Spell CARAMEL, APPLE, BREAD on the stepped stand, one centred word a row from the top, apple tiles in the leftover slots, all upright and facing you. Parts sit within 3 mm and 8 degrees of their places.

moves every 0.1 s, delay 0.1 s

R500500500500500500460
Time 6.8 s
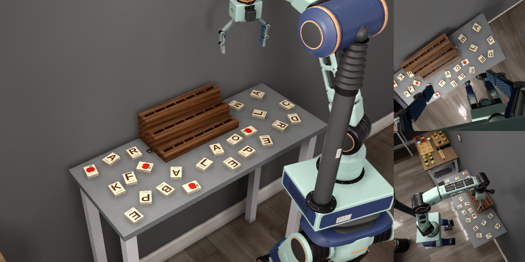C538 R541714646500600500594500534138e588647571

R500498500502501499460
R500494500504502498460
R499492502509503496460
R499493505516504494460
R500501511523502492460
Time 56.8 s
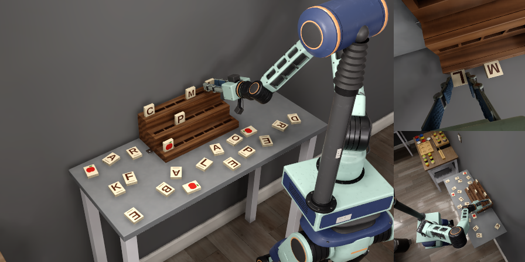C538 R516771675443537574421500439039e616682626

hold
hold
hold
hold
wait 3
R503498496
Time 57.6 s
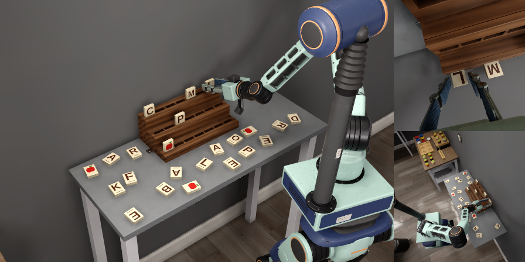C538 R516771675443537574421500439053e616682626

R507494491500500499500
R516491484499500495500
R525491479497500490500
R535495479493500481500
R542502481489499474500
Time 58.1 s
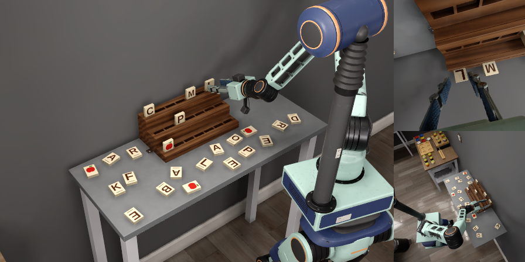C538 R523768669446542573421505439053e618672618

R549508483487498474500
R554513484485497478500
R556516486485496483500
R557518487485496487500
R559521488485496491500
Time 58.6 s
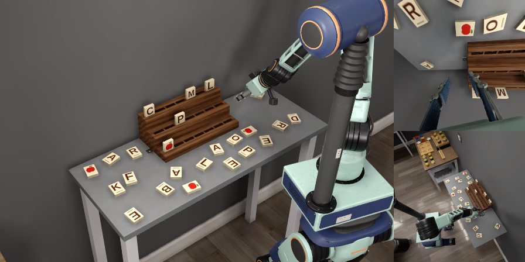C538 R550772660467575557430521432053e615650589

R556522490487495495500
R552523491489495498500
R544522492490496501500
R538522493492497504500
R532521495495497506500
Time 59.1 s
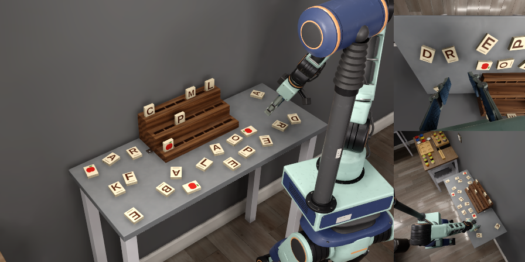C538 R576782655470588537437511423053e624649587

R523518496497497506500
R511515498499499504500
R503512500500500502500
hold
hold
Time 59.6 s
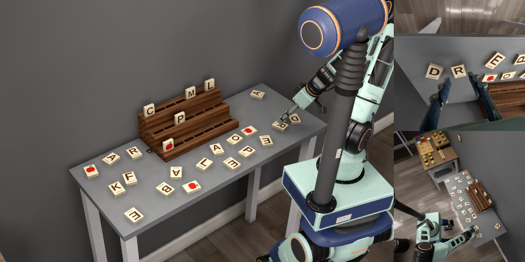C538 R588793652460587529440500420053e645659594

R500500500
hold
hold
hold
hold
R500506498501501500500
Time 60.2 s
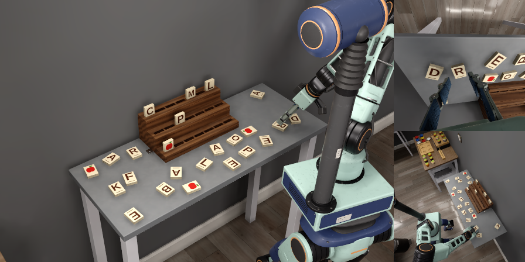C538 R588794653460587530440500420053e646659594

R501512497
R501516498500501501500
R500516499
R500512500
R500507500
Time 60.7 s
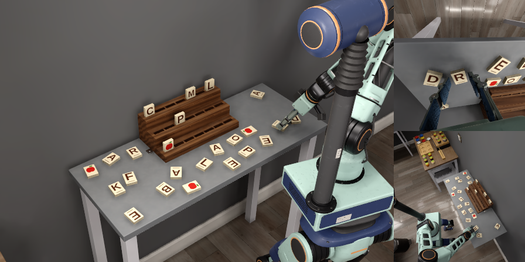C538 R588800652460586530439500421053e653666599

hold
hold
R500500500500500500477
hold
hold
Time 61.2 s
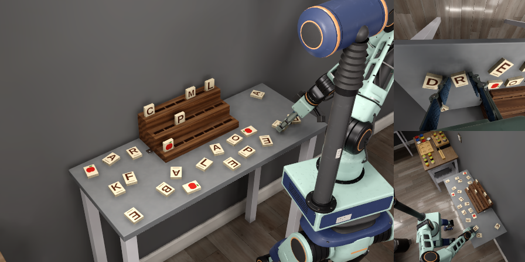C538 R588802652460586531439500421050e654668600

hold
hold
hold
hold
hold
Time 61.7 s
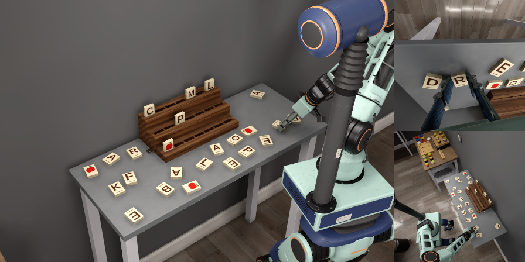C538 R588802652460586531439500421039e654668600

R500494500
R499487499501499499500
R492480497503493495500
R484477495505486491500
R476480492507479487500
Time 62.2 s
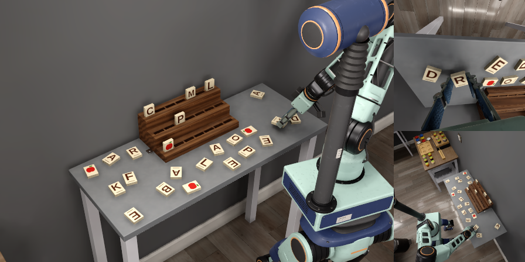C538 R586795651462587531445505417039e649662597

R471486490509474484500
R470489490510474484500
R472491491509477486500
R475493491508480488500
R476494491507483490500
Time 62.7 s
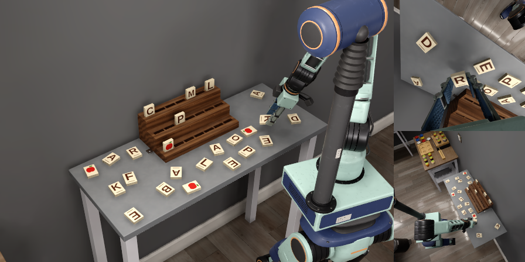C538 R573788647472591531486528405039e618649588

R477495492507485491500
R477495492507485492500
R477496492506486492500
R479496492506487493500
R477496492506487493500
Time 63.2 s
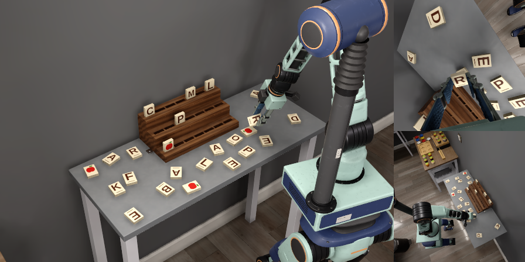C538 R560785643477591535519539410039e599647579

R477497491506487493500
R476497491507486493500
R475496491508486492500
R473496491508485492500
R470496490509484492500
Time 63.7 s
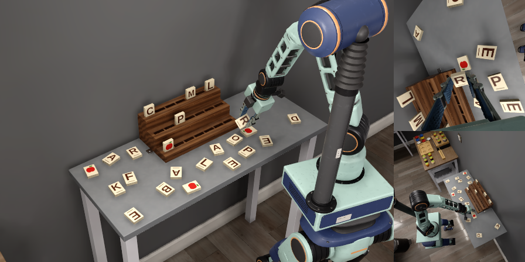C538 R546783638480589541549546425039e585647567

R468496489510482491500
R463495487512479489500
R458496485514476488500
R454497483517473487500
R452497483520470486500
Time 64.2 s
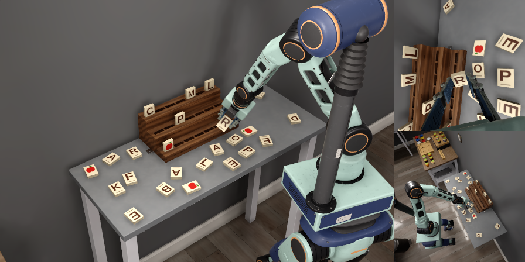C538 R526781631479583552581545462039e568653548

R453499483522468486500
R456501485523467486500
R464503488525467487500e476542451
R470505490526468488500e476550452
R477508492524472490500e478553459
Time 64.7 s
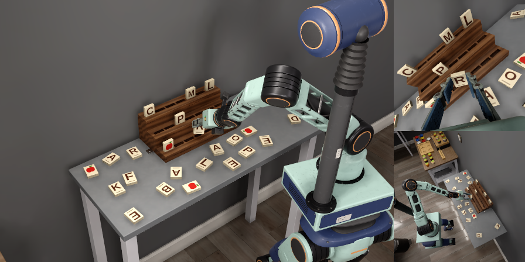C538 R503780623462563567592521532039e553671520

R484509497521477492500e480550471
R490511500513485495500
R495512502506493498500
R498508502
R500503501
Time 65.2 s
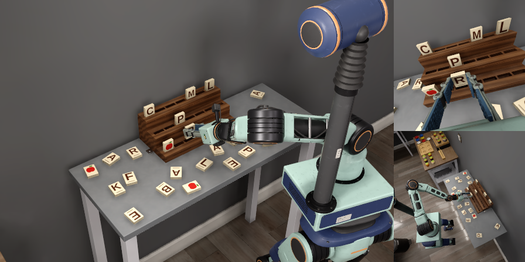C538 R496786622447550569579500561039e544693507

hold
hold
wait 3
R499501500
R498502499499500500500
R498503498
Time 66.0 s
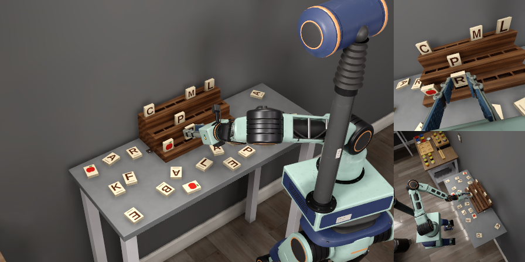C538 R496786622448550569580500561039e543694508

R499504498
R500505499
R500505500
R500505500
R500505500
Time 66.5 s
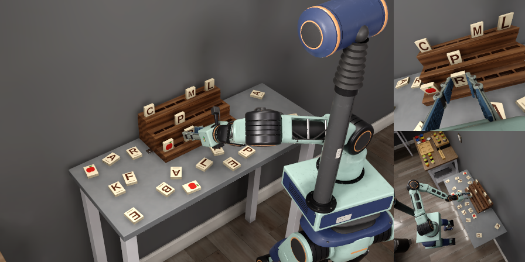C538 R496788621448550569580500560039e542695508

R500505500
R500504500
R500504500
R500505500
R500504500
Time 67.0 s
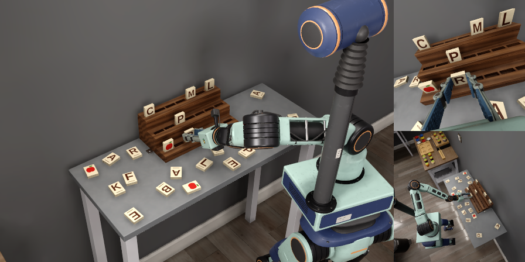C538 R496791622448550569580501560039e541698508

hold
hold
R500501500500500500514
hold
hold
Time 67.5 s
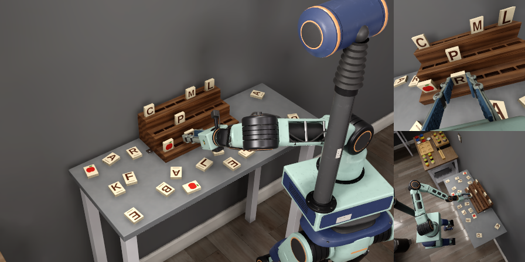C538 R496792621447550569580501561042e541699508

hold
hold
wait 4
Re500492507
Re499486514
R502498499
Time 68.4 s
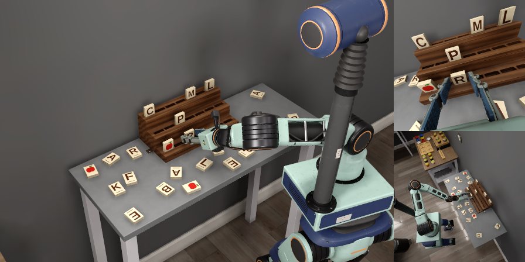C538 R496792621447550569580501561053e541698509

R504495495
R506490487498500499500
R508484479495501497500
R505484471489501493500
R496488465482501487500
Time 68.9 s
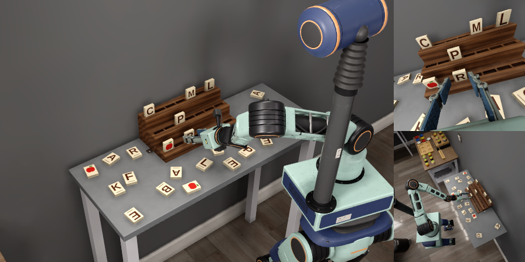C538 R498788616449554567580501560053e546687509

R488491460478501484500
R482493455478499484500
R477496448480497485500
R474500448483495487500
R472504446486493489500
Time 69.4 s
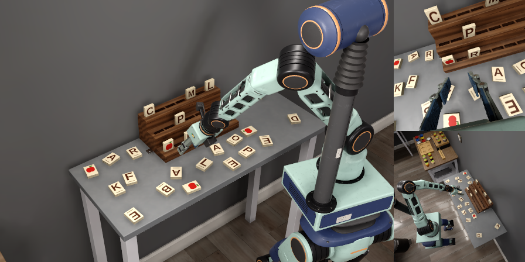C538 R492784593467585542580501560053e562660527

R471508445489492491500
R474512449493491494500
R477516457497490498500
R484517470501492500500
R492516483501495501500
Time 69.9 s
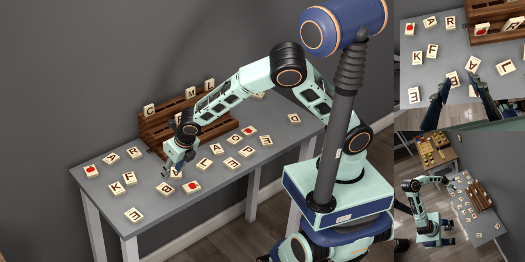C538 R478788567475594524570500571053e557663531

R498512495
R500506501
hold
hold
hold
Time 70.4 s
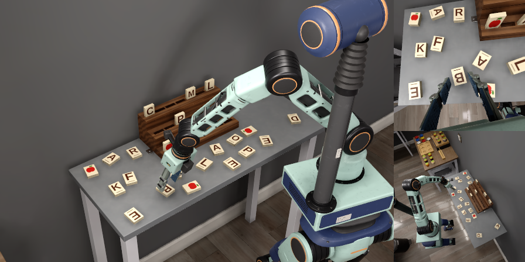C538 R476794562474593524567500574053e554666528

hold
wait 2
R500506499501499500500
R499512499
R499515499
R500514500
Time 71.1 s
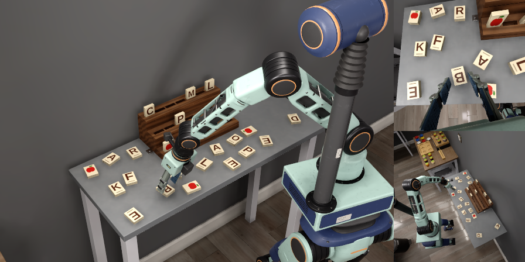C538 R476795562473593524567500575053e553668528

R500510500
R500507500
hold
hold
R500499500500500501477
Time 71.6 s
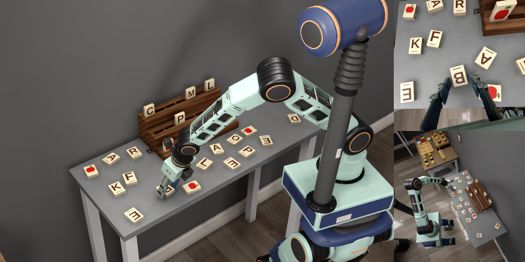C538 R476801562473593525567499575053e550671527

hold
R500500500500500500500
hold
hold
hold
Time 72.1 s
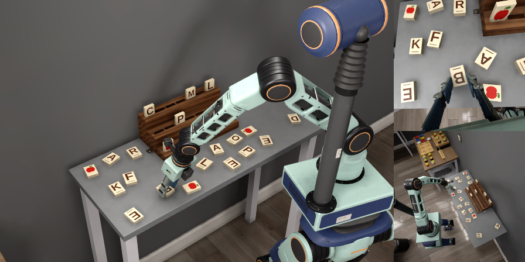C538 R476801562473593525567500575039e551670527

hold
hold
R500494500
R500487501500499499500
R501480504503494494500
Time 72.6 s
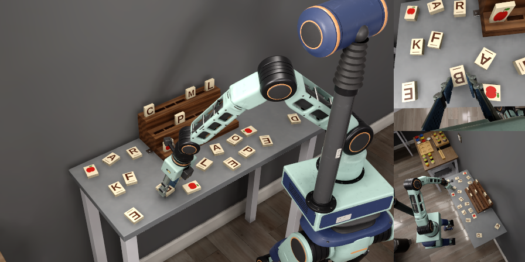C538 R476799562473593524566500575039e551670527

R501477507508487487500
R501480511512479480500
R501484515516473474500
R502488519517470472500
R504489521517469471500e485520494
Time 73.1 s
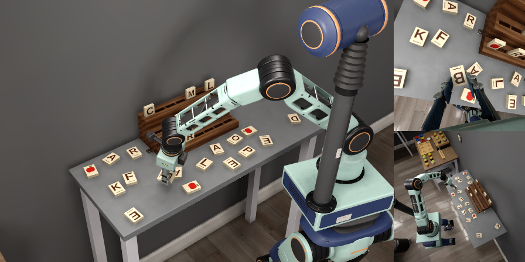C538 R476789568494593537531466589039e551670528

R506490524516468471500e487519492
R507490527517468471500e490516492
R508491529516468473500e493512492
R509492531516467473500e497508491
R510493531516467474500
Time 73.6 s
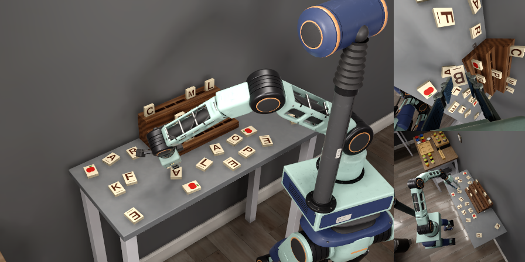C538 R480783582509576565455445570039e544679525

R510494532517466475500
R510496531517466476500
R511497530517465477500
R510498527516466480500
R510499524515466482500
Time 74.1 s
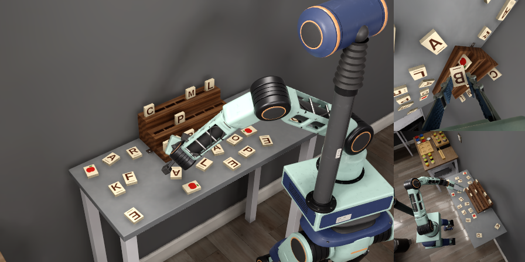C538 R485781599488551585406466507039e547679518

R509501519513470486500e507508476
R508503514511475489500e501505492
R506504511509479492500e496501505
R504505509507481493500e494501510
R503506508506483494500e492503511
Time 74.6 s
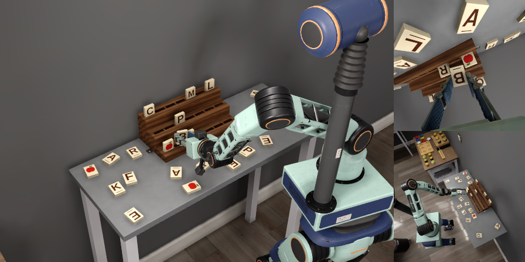C538 R489781608456538582411492456039e549682511

R501507507505485496500e489506512
R499509506503490498500e489509510
R499511504501495499500
R499507501
hold
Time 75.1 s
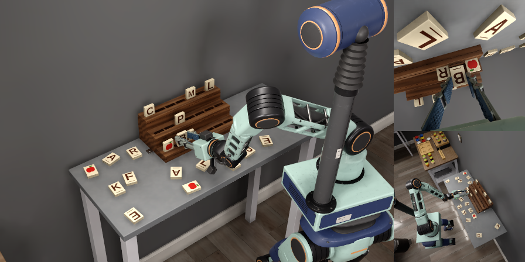C538 R489786611443536574420500439039e544685516

R500500500
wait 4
R500501501
R499502501500500499500
R499503501
R500504501
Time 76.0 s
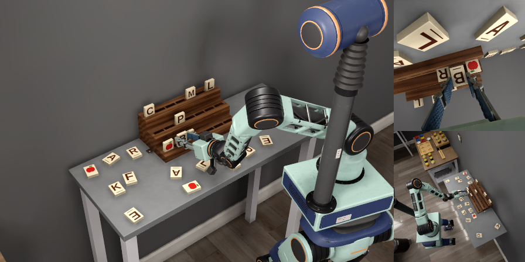C538 R489787611444536574420500439039e543686517

R500505500
R500506500
R500504500
R500502500
hold
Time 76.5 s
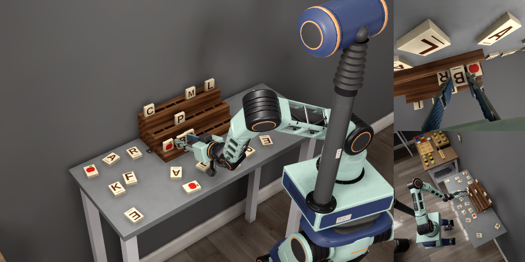C538 R489789611444536574420500439039e542688517

hold
R500501500500500500514
hold
hold
hold
hold
